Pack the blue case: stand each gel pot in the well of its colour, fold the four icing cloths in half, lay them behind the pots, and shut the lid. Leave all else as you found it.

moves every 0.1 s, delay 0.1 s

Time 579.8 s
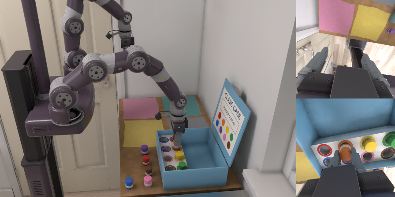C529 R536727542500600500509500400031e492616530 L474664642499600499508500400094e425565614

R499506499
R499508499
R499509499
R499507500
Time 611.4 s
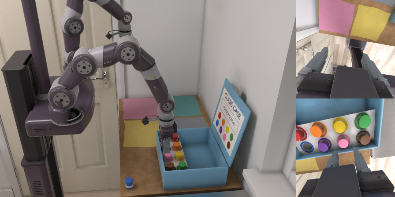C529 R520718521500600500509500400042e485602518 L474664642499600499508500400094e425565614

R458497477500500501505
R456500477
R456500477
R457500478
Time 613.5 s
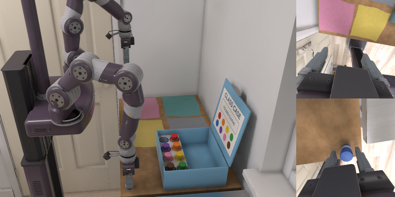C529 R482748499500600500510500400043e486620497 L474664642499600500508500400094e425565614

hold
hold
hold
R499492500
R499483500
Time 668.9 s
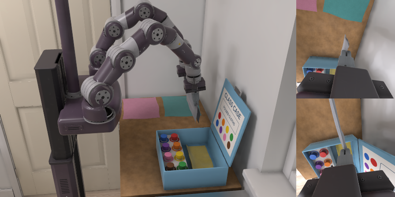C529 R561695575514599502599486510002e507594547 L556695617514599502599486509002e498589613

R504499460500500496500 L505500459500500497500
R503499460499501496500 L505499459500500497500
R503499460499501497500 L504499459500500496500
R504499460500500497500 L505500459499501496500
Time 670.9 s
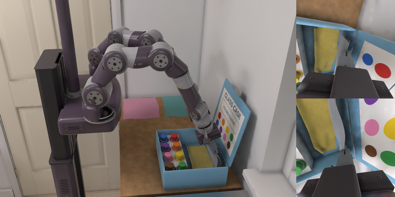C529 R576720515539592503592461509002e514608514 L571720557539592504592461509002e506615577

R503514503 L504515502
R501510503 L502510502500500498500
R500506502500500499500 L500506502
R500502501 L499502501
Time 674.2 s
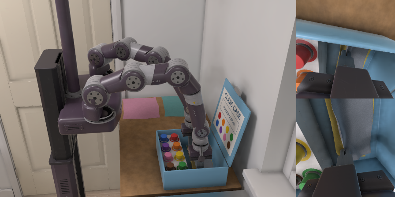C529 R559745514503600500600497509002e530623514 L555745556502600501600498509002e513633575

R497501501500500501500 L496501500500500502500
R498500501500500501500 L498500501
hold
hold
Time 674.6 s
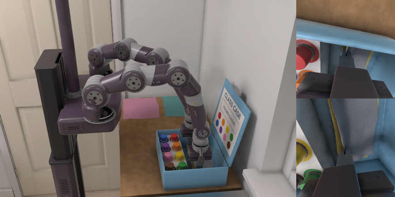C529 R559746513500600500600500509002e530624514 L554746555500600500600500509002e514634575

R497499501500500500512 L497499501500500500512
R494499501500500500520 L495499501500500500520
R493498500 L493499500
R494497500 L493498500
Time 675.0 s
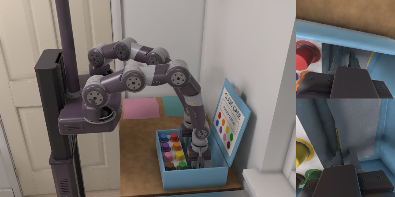C529 R557746513500600500600500509022e530624514 L553746556500600501600500509022e513634575

R495495501 L494495500
R495493501 L496493501
R496490501 L497490501
R497485500 L497485501
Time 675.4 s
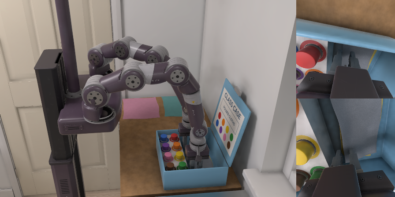C529 R555744513500600500600500509022e530622514 L551744555500600500600500509022e512632575

R498480500 L497480501
R499475501500500500503 L499475501500500500503
R500470501 L500470501
R502467501500500500517 L501467501500500500515
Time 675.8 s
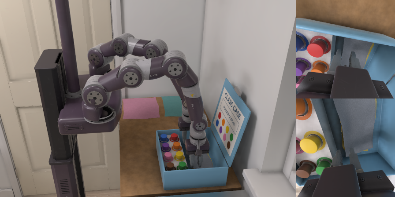C529 R555735513500600500600500509025e527614514 L550735555500600500600500509025e511624575

R502468501 L502467501
R502471501500500500528 L502471502500500500528
R502477501 L502477501
R501484501 L502483501
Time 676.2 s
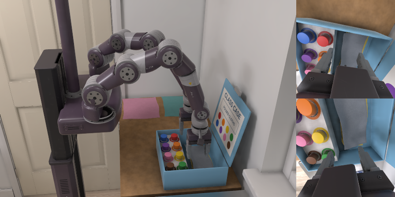C529 R557722513501600500600499509068e522604514 L552722555501600500600499509068e509615577

R500491501 L501491501
hold
hold
hold
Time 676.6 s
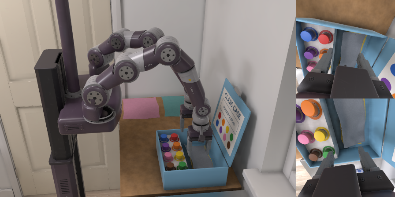C529 R557719513500600501600499509068e521601514 L552719555500600500600500509068e508612578

B498503500
B493510500
B486521500
R497497504499500500500 B480531499
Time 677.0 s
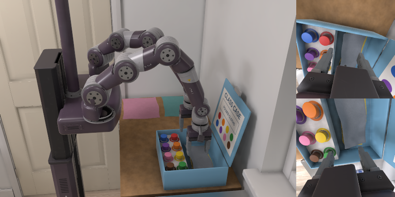C529 R555720515500600501600500509068e519601516 L551720557500600501600500509068e506612580

B474540499
B469547500
B466552500
B465553499
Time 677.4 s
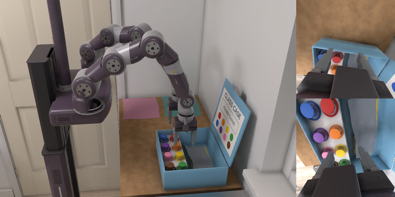C529 R541719533500600500600500509068e507601531 L536719575500600500600500509068e494611595

B466551499
B468548499
B472542500
B478533500
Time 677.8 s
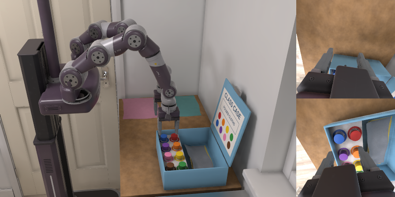C529 R525719553500600500600500509068e491601551 L520719595500600500600500509068e478612615

R500500499 B485523500
B492512500
hold
hold
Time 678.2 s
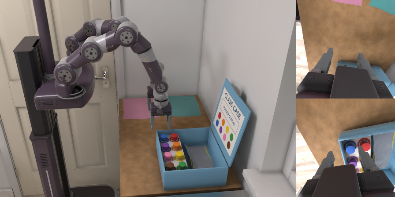C529 R518719561500600500600500509068e483602561 L514719603501600500600499509068e470612625

hold
hold
hold
hold
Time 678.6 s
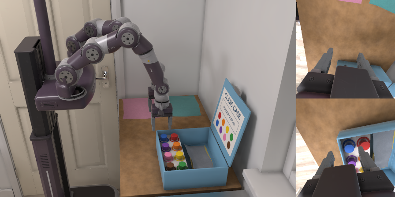C529 R519719560500600500600500509068e483601561 L514719602500600500600500509068e470612625

hold
hold
R498499508 L498499508
R495499517 L495499517
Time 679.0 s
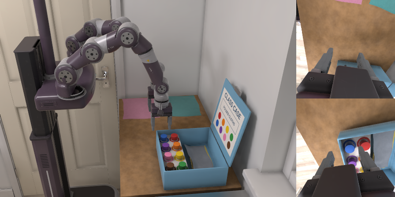C529 R519719560500600500600500509068e483601561 L514719602500600500600500509068e470612625

R492499529 L492499528
R490499538 L491499538
R489499545 L489499545
R488499548 L488499548
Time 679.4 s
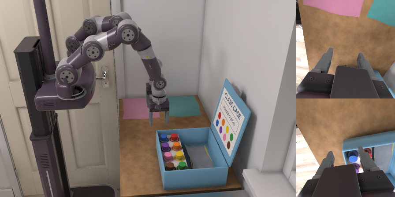C529 R516719573500600500600500509068e482600568 L511719615501600500600499509068e470608631

R487500550 L488500549
R486501550 L487501550
R486502550 L485503550501499501500
R485504549 L485504549
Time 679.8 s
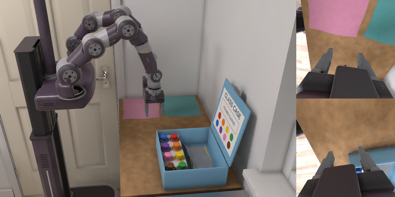C529 R510720594500600499600500509068e479600582 L506720636501600499600499509068e469603643

R483507548 L484506548
R482508548 L482508548
R482509547 L482509548
R482509547 L481510547
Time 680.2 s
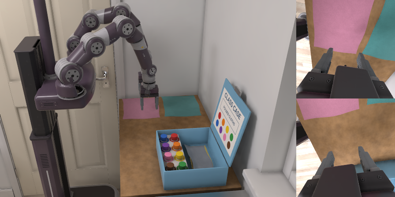C529 R503723615500600499600500509068e475603596 L499723657500600499600500509068e469602656

R481510547 L481510547
R482510546 L481511546
R483515542 L484515542
R486520536 L486520535
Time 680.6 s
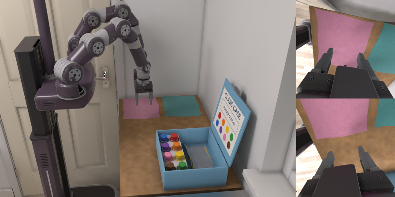C529 R495727635500600499600500509068e469609610 L492728677500600499600500509068e468604670

R491527523 L490527524
R495532512 L495532512
R498533504 L498532504
R499530500 L499529500
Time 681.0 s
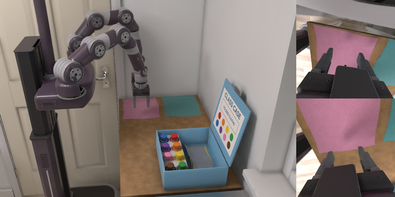C529 R492740644499600499600501509068e468620618 L488740686500600499600500509068e470613679

R499525498 L499525499
R498521498 L499521499
R499517499 L499517499
R499514499 L500513499
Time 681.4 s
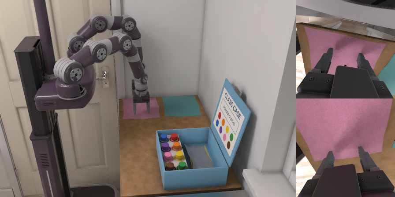C529 R492751644499600499600501509068e469630620 L488751686499600500600501510068e473624681

R500509499 L500509499
R499506499 L499506499
hold
hold
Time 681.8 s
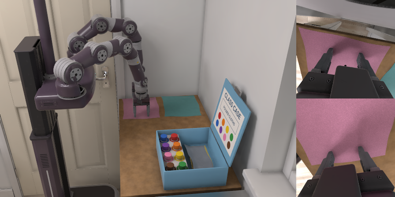C529 R492754644500600500600500509068e470635620 L488754686500600500600500509068e474628681

R499502499 L499502499
L499503499
R499502499500500500492 L499503499500500500492
hold
hold
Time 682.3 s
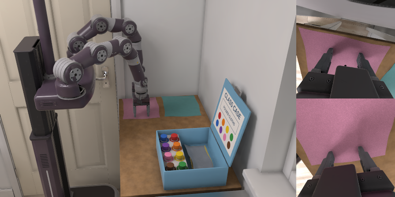C529 R492754644500600500600500509061e470635620 L488754686499600500600501509067e474628681

hold
R499502499500499500493 L499503499500500499492
hold
R499502499500500500500
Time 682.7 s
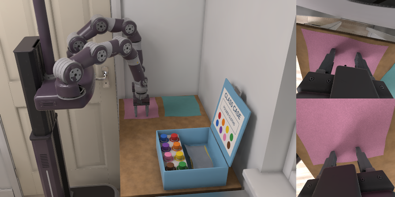C529 R492754644500600500600500509055e470635620 L488754686500600500600500509055e474628681

hold
hold
hold
R500500500 L500499500500500500500
hold
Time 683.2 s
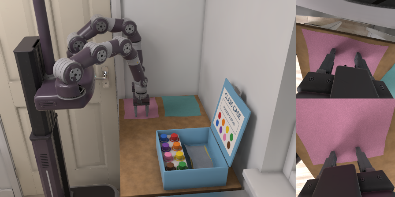C529 R492754644500600500600500509054e470635620 L488754686500600500600500509054e474628681

L500500499500500500503
R499500499
hold
L499500499500500500497
R499500499500500500496 L499500499500500499493
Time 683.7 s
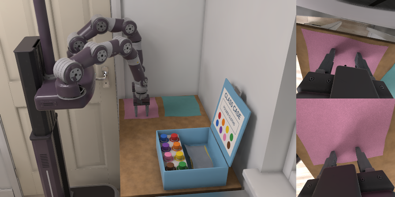C529 R492754644500600500600500509054e470635620 L488754686499600500600501509057e474628681

R499501499 L500501499
R499502499 L499502499
R499502499501500500500
hold
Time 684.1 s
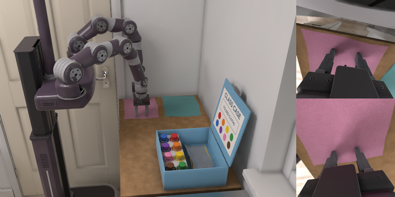C529 R492754644500600500600500509050e470635620 L488754686500600500600500509056e474628681

hold
R499502499500500500493 L501502500501500499493
hold
L501502499500500499500
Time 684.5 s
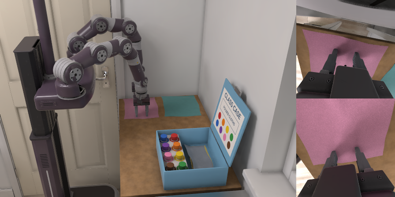C529 R492754644500600500600500509046e470635620 L488754686500600500600500509045e474628681

hold
R499502499500500500493 L501502500500500499493
hold
R499502499500500500493 L501502500500500499493
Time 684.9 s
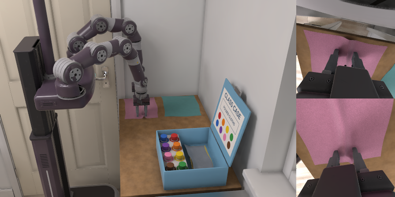C529 R492754645500600500600500510038e470635620 L488754686500600500600500509039e474628681

hold
R499502499500500500492 L501502499501500499490
L501502499501500499490
R499502499500500500492 L501502499500500499493
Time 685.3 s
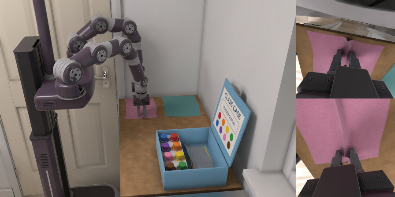C529 R492754645500600500600500510025e470635620 L488754686500600500600500509024e474628681

hold
R500502499500500500492 L501502500500500499492
hold
hold
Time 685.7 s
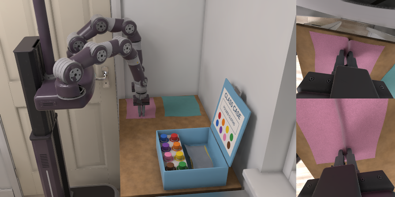C529 R492754645500600500600500510011e470635620 L487754686500600500600500509012e474628681

R499502498500501500494 L502502500501500499494
R499502498500501500494 L502502500501500499494
R499502498500500500500 L500501499
hold
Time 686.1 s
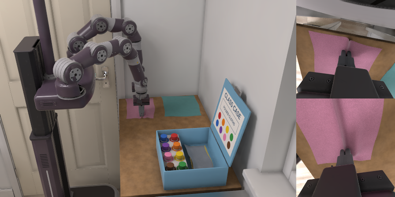C529 R492754645500600500600500509003e470635620 L488754686500600500600500509003e474628681

L500501499500500500500
hold
hold
hold
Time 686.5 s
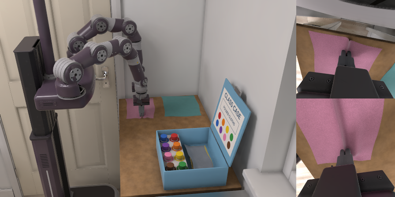C529 R492754645500600500600500509003e470635620 L488754686500600500600500509003e474628681

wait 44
R499498498 L500498499
R499493498 L499493499
R500486499 L499486499500500500495
R499480499 L499479499
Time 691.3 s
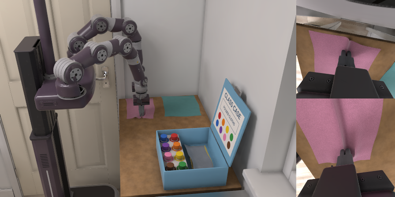C529 R492753644500600500600500509002e469634620 L488754686500600500600500509003e474627681

R498474498 L499473499
R499469498 L498469499
R499465498 L498464500
R499462499 L499460500
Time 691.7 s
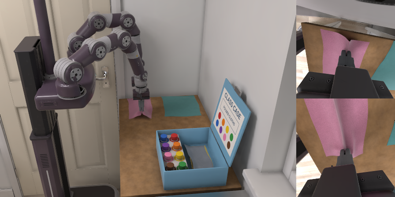C529 R492743644500600500600500509002e468624619 L488743686501600500600499509002e471617680

R500459498 L499459499
R500459496 L499459497
R501459494 L501459495500500500500
R502460492499500499500 L502458493500500499500
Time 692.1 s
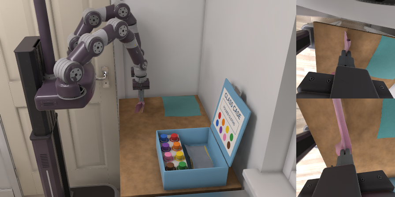C529 R492726644500600501600500509002e465610615 L488726686501600500600499509002e465602678

R504461489 L503459490
R505462487500500499500 L504460488500500499500
R506463483500500499500 L506463484500500499500
R508467478499500498500 L509466479500500499500
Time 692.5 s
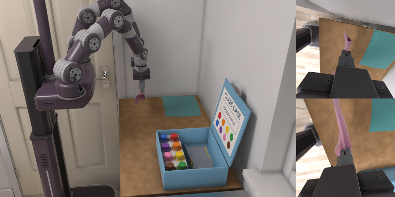C529 R494709641502600501600498509002e461597608 L490709682503600500600497509002e456589672

R512474472499500498500 L512473472501500498500
R515482467500500497500 L515481467501500497500
R516490463500500497500 L517489464500500497500
R516495462499500497500 L518494462499500497500
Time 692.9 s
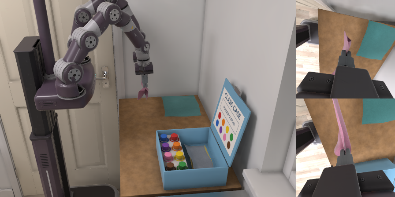C529 R499697630505600502599495510002e460588599 L495697671506600501599494509002e451583664

R516498462499500497500 L517497462500500496500
R516499462499501497500 L517498462500500496500
R515498463499501497500 L516498463500500497500
R514498466499500497500 L515498465500500497500
